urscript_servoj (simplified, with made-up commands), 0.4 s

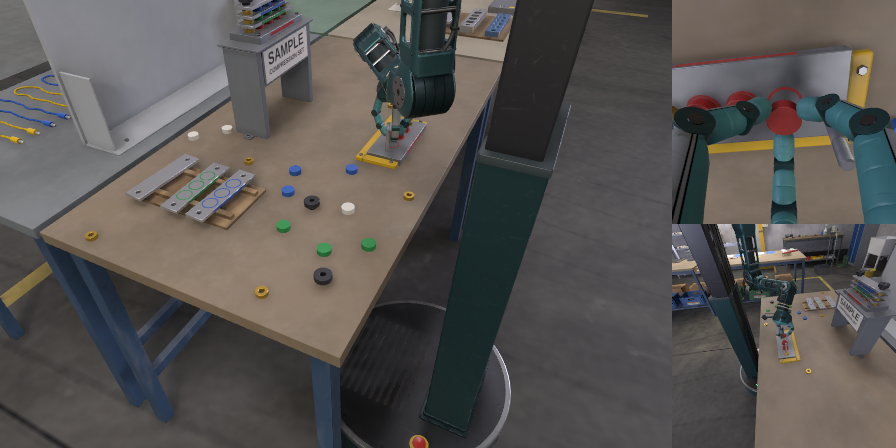R joints 48 -12 106 -39 -86 -102, 193 -228 853, 0 -1 -100, 58 81 -1, 24, tips 0 -20 152, 18 10 152, -18 10 152. Torso joints 804. Base. Camera -155 763 1442, 35 -68 -65, -89 -45 -2
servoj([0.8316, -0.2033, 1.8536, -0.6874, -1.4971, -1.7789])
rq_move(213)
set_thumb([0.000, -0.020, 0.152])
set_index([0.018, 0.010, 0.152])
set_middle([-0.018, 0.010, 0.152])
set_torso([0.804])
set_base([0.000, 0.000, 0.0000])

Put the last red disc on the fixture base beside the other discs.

servoj([0.8298, -0.2023, 1.7937, -0.6911, -1.4532, -1.7402])
rq_move(239)
set_thumb([0.000, -0.015, 0.150])
set_index([0.011, 0.006, 0.150])
set_middle([-0.011, 0.006, 0.150])
set_base([0.000, 0.000, -0.0001])
